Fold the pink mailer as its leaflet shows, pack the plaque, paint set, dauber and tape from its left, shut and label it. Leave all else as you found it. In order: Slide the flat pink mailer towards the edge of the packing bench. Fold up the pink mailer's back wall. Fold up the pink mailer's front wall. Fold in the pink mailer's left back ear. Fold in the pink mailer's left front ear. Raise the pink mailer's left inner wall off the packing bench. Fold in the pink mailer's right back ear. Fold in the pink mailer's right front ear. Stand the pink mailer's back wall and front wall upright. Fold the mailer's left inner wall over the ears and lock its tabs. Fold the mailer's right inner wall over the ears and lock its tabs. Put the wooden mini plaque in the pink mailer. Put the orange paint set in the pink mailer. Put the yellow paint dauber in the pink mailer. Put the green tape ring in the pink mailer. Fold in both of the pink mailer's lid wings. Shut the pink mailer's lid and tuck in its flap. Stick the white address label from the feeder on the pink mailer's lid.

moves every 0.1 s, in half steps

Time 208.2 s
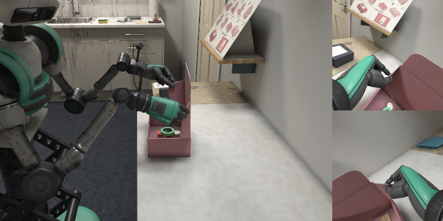C526 R515602463559550563573499432000t511544622i516555627m507545563r490543556l478542551e414632409 L509602525571550451443501418000t515461624i516446626m506455563r490458556l478458551e398634552

R489502548500536500500e518504558 L497498453500466500500e529494475
R491504547500532500500e524494539 L499500452500470500500t500479491i505526489e533490480
R482514531e509498513 L490510463e515492504
R474524515501502502500t502519492i505474489e483506492 L477520477498500501500e486502522
R466532506499492503500e465512480 L468530485498510501500t497479491i505528488
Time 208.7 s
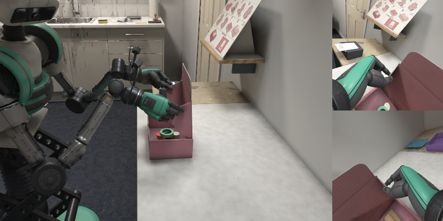C526 R511604468571549551559499419000t515540624i516556627m507545563r490543556l478542551e415633416 L505603520580549465459501409000t516461624i516444627m506455563r490458556l478458551e402633551

R466538506499488503500t500520492e455518487 L467534486498512501500e454516507
R468540507499488503500e452518486 L469538487499512503500e452518504
R471544507501488504500 L474540486499512503500
R474546508499488506500 L477542487501512504500
R477548508499488506500 L479544487499512506500
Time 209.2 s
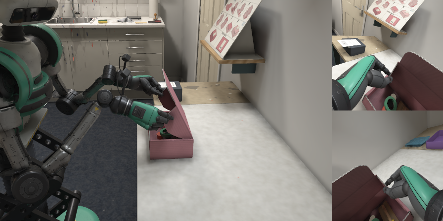C526 R502611467568549555564498423000t514539624i516556627m507545563r490543556l478542551e404637411 L496610519578549461454502411000t515462625i516444627m506455563r490458556l478458551e390636554

R480548509501488504500t500521491 L479544487498512504500t497478490
R480550509501488504500 L482546488499512503500
R481550508501488504500 L483546490499512503500
R483550507501488504500 L484546491499512503500
R486552507501486504500e473492467 L487546492499512503500t496476490i505526489e465494526
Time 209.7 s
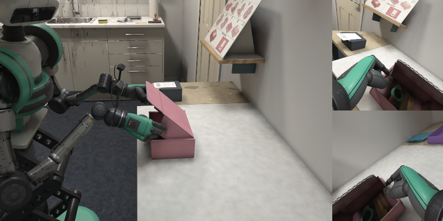C526 R497621466564549559568499427000t512538624i516556627m507545563r490543556l478542551e394637405 L491621518575550456448501414000t515464625i516445627m506455563r490458556l478458551e379637558

R488550508t500517494i503480493e479492469 L490544492501512502500t496482493i503520493
R494536509499490503500t500506498i501493498e489494481 L494530492t498494498i501507498
R498520508t500501500i500501500 Lt500501500i500499500
Rt500500499i500501500 Lt500501500i499499500
Rt500500499i500501500 L503502498t500502500i500499500
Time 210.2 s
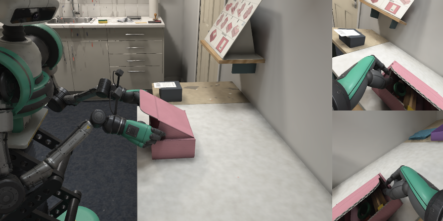C526 R496626467562549562571499430002t513535625i515560627m507545563r490543556l478542551e390636401 L490625517573550453445501416002t516466625i515441627m506455563r490458556l478458551e375636561

Rt500499499i500501499 Lt499502500i500499500
R499506503499498503500t500495500i500504499m500500502r500499501l500499501 L502502499500502500500t500505500i500495499m500500502r500501502l500501501
Rt501489500i499509498m500501504r500499502l500500503 Lt499509499i499490497m500499504r500503503
R501502502t502492500i500508497m500499506r500498506l500499503 Lt500506499i500490496m500501505r500502506l500501504
Rt502497500m500497506r500499504l501498506 Lt500502499m500502507r500501504l501501503
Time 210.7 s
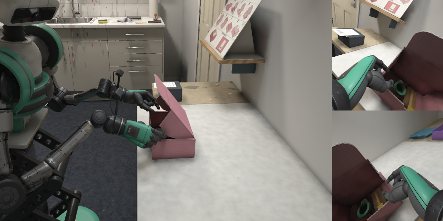C526 R496627467560550562572500431015t514526624i515568625m507545568r490541559l478541554e391636401 L490626517572550452444501417015t515473624i515432624m506455567r490460560l478460553e375636561

R498498497t501501500i500499500m499499506l501498504 L497498502t500499500i500500501m500501505r500500503l501501506
R477488480497496502500t501502500i500497501m499500505r500498503l500500503 L474488515501504502500i500503502m500501505r500499504
R460478459493488504500m500500502r500498503l500500502 L453478530504512507500r500500504l500501504
R467474448488474508500m500500502r500499503 L457476544511526512500i500503500m500500502l500500502
R490478446482464512500r500500502 L477478552516538516500m500500502r500500502e497432613
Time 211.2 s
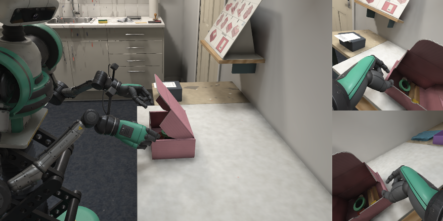C526 R489623460550556566580499440012t515528624i515566625m506543573r490539564l478540558e388631390 L482622523563556447435501424012t515472624i515434625m507456573r490460565l478461559e370632571

R511482449477458513500l501500501 L497482553520542518500e515416618
R521484452475456512500r500501501 L510484551520544518500
R525484454475456512500r500501501 L516486549521544517500
R529484457473458511500r500501501l500499501 L518486548523544516500
R530484458472458509500 L518486548525542515500
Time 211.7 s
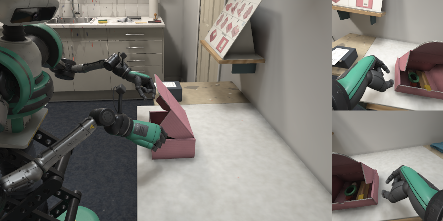C526 R493620448519575564597498474012t515528624i515566625m506543574r490540565l479539560e399609368 L484619535531575441411502455012t515472624i515434625m507457574r490460566l478461559e376610595

R529486461474460508500 L519488545523540513500
R518490473485474506500 L513490530514526510500
hold
R499500498 L498500501500502500500
R498500501500500500500 L497500499
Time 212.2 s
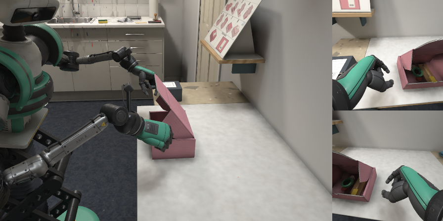C526 R496619443507581559599500489012t515528624i515566625m506543574r490540566l478539560e405600363 L485618541518581444405500469012t515472624i515434625m507457574r490460566l478461559e380601600

hold
R501494502497500499500t500497500i500502500 L504500499502502499500t500497500i500502500
R501456509491496494500 L519504504509520496500t500497499
R501412519482492488500t500496500i500503500 L536508507518540490500t501491498i501508498m500500498r500500498l501500499
R499390527477490484500t500497500i499503500 L547510512523550487500t500496500i500503500m499500500r499500500l501500501
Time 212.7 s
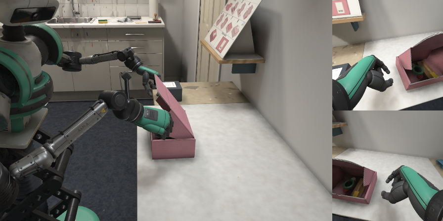C526 R496608446509585552600493493016t515525624i515568625m506543574r490540566l478539560e409599364 L490619542512585449401506487004t516467623i516439624m507457573r490460565l479461559e384601600

R498390533473492482500t500497500i499503500 L547512512522552485500t500498500i500502500l501500500
R492398549470494477500i499503500 L547512512522552485500t500494498i500507498m500500498r500500499l500500499
R486408568467496472500t500498500i500502500 L547512509523552484500t500499501i500502501m500500501r500500501l500501500
R479424587464498469500 L552514506522552483500t500499501i500502501l500500501
R477438598462500465500 L557516502520550479500t500501502i500500502m500500502r500500501l500500501
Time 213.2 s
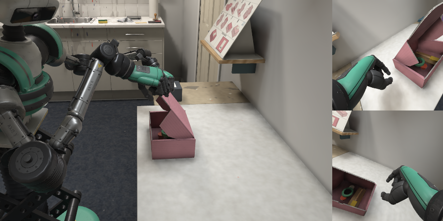C526 R494585461528592526595470502021t515522624i515572625m506543574r490540566l478539560e431596377 L503623544503593463408517534000t515464624i516442626m506457574r490460566l479461560e399604594

R475454606468502466500 L563520493515548473500t500497500i501505500
R475468609475502466500 L569524485514546467500t500495500i501506500
R476488611484504472500e561482601 L579530473507544461500t500495500i501506500
R476502611490504475500e548486600 L583534463502540457500t499496500
R477510612494504477500e537490601 L579540449496536459500t500497499i500505498
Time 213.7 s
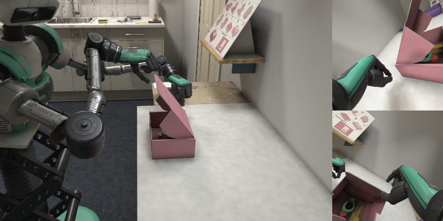C526 R489580485550586509586449507021t515522624i515572625m506543574r490540566l478539560e450591403 L520629539516593466433536565000t515460625i517448626m506457575r490460566l479461560e416607579

R477512612497502478500e528494602 L569546434493534461500t500494498i500506498m500500498r500500498l500500498
R479512611497502478500e519490603 L543548418491528472500t500495499i500504499m500500497r500500497
R479512604497502478500e511492599 L519550410490520482500t500496499i500501500m500500498r500500498
R484506566e504492563 L505532439494510492500t500494499l501500500
Lt501493498i501505498m500500499l501500500
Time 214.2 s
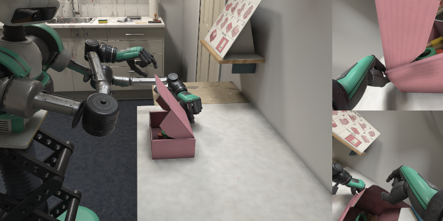C526 R485583511565576505576435506021t515522624i515572625m506543574r490540566l478539560e455589427 L531640520526585455458552574000t515460625i517449626m506457572r490460564l479461558e427609562

R500500500502500499500 Lm500500498r500499499l501500499
Lt501495498i501503499r500499498
R500500500500500500500 Lt500497499i500499500m500500501r500499500
Lt500497499i500498500m500500502r500500502l500500501
Lt500497499m500500503l500500502
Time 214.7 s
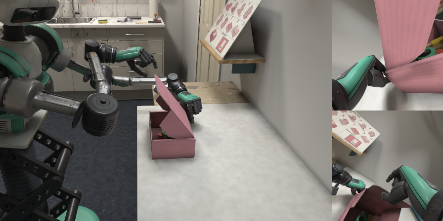C526 R485583511565576505576435506021t515522624i515572625m506543574r490540566l478539560e455589427 L531640521526585455458552574000t514461625i517450625m506457572r490459564l479461558e427609562

Lr500501502
hold
Lm500500501l500500501
hold
hold
hold
hold
hold
hold
hold
hold
hold
hold
hold
hold
hold
Lt500497499i500498500
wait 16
R514516500 L490500500
R529532500500498500500 L480500499500498500500
R536542500 L483500500
